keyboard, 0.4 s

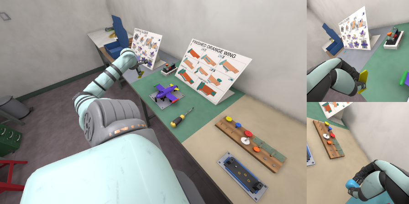R 465 424 -73, 0 100 0, 59 0 81, 13, tips 13 26 104, 18 51 105, 3 52 105. L -130 419 636, 17 98 5, 25 1 -97, 0, tips 13 -33 103, 18 -42 105, 4 -43 104. Base. Head 66 46. Camera 1386, -7 74 67, 100 10 0

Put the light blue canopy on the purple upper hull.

R> x13 B 15 -71 0.5
